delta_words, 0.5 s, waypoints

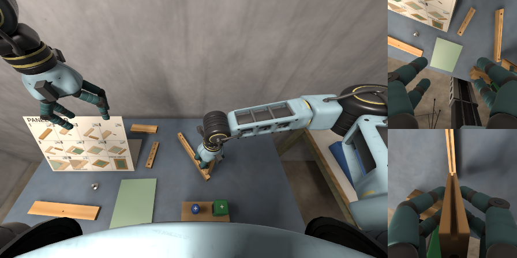R 56 516 208, -1 100 -1, 89 1 46, 13, tips 19 -14 130, 19 15 131, -19 15 131, -19 -14 131. L -272 271 232, 0 100 0, 94 0 35, 68, tips 19 42 131, 19 -42 131, -19 -43 131, -19 42 131. Base. Head 0 55. Camera 721, 0 82 57, 100 0 0

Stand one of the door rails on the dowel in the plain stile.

R down 21 near 3 ccw 4 tipright 1 close 13t500526486i500460471m500461473r500539472 L right 0 close 1i500500500m500500500r500500500 B500500500 E501500
